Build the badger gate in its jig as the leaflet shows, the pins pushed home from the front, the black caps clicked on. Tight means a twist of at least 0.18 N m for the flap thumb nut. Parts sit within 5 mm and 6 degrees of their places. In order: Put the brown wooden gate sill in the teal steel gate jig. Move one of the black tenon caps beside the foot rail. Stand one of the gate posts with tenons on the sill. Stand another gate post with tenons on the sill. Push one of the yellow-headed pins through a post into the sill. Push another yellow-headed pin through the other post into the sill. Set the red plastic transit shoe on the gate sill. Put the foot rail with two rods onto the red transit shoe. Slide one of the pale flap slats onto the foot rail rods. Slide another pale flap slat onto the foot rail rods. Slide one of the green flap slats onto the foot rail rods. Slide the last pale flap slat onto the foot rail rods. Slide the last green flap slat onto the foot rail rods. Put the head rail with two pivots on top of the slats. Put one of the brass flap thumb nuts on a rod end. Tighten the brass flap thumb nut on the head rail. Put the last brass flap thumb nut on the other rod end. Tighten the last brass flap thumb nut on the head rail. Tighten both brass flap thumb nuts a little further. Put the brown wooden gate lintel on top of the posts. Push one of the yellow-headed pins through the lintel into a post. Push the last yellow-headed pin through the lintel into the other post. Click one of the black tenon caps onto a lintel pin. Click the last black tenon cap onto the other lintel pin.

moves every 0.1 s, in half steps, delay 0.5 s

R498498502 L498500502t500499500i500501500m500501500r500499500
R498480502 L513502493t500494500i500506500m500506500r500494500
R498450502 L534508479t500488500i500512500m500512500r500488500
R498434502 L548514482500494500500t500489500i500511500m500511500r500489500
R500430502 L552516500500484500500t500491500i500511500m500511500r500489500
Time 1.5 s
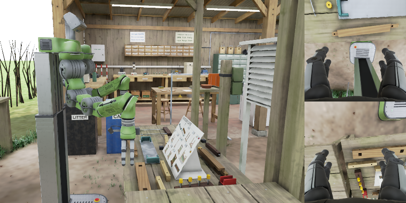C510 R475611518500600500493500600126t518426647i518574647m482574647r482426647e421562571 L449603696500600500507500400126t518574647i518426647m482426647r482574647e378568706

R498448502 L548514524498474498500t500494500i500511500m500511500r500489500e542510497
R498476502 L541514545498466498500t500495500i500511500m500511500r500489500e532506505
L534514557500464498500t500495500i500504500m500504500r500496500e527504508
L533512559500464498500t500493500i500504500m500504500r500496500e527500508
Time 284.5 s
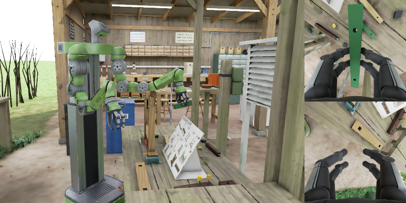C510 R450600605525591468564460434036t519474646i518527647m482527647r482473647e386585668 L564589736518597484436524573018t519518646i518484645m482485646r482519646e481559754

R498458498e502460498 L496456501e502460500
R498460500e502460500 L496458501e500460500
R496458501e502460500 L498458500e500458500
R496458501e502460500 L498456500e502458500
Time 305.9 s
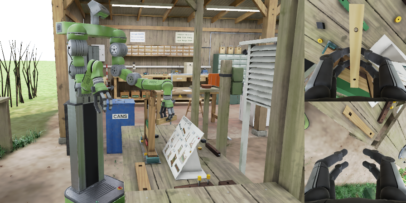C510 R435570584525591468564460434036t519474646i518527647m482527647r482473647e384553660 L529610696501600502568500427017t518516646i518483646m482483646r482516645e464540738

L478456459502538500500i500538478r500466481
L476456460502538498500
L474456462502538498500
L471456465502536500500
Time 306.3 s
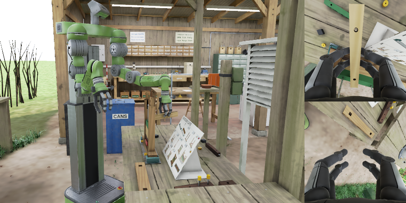C510 R435570584525591468564460434036t519474646i518527647m482527647r482473647e384553660 L525600688504600503544501410017t518516646i518483646m482483646r482516645e462536734

L468456470502536500500
L466458472502538500500
L463460479502538500500
L460460483502538500500
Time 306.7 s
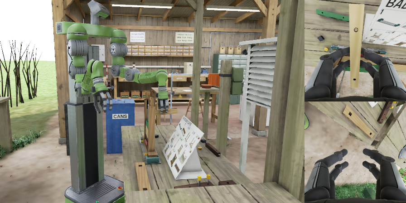C510 R435570584525591468564460434036t519474646i518527647m482527647r482473647e384553660 L521591678507600503517502402017t518516646i518483646m482483646r482516645e461531730

L457462488500538502500
L454464493500536502500e482500503
Re500498500 L451468497502536502500e480514504
L449470498502538502500e479512506
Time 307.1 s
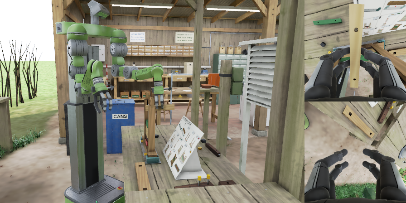C510 R435570584525591468564460434036t519474646i518527647m482527647r482473647e384553660 L514582671508600503488504401017t518516646i518483646m482483646r482516645e458526727

L445472499502538502500e477506509
L443476499502536502500e477504509
L442476495502536502500e479504506
Re500496502 L440480493502538502500e482508501
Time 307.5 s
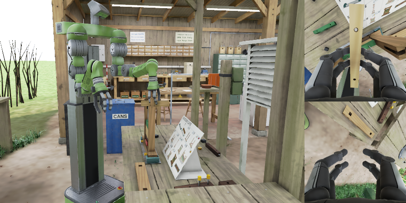C510 R435570584525591468564460434036t519474646i518527647m482527647r482473647e384553660 L505574668509600501461505408017t518516646i518483646m482483646r482516645e454524728

L438488487503538504500e483506497
L439492479501538504500
L438496475501536504500
L438498473503536504500
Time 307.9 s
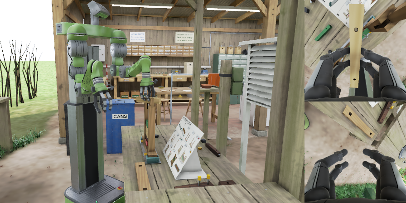C510 R435570584525591468564460434036t519474646i518527647m482527647r482473647e384553660 L493568667509600500436506423017t518516646i518483646m482483646r482516645e448526730

L439500471503538504500
L439500469501538506500i500538477r500466482
L439500467501538506500
L439500469501538504500
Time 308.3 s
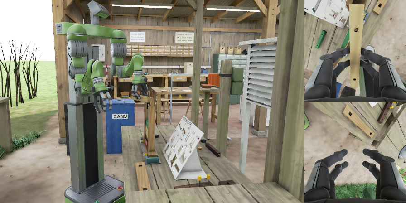C510 R435570584525591468564460434036t519474646i518527647m482527647r482473647e384552660 L479565664507600499417506445017t518516646i518483646m482483646r482516645e444527731

L439500469499536504500
L441500469499536506500
L448500473501532506500
L460498481500524502500
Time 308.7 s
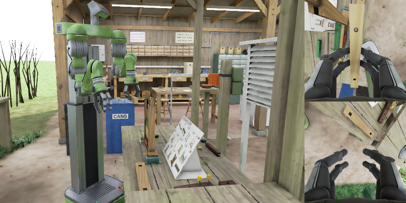C510 R435570584525591468564460434036t519474646i518527647m482527647r482473647e384552660 L466565657505600500404504471017t518516646i518483646m482483646r482516645e441525728

L478498490498514502500
hold
hold
hold
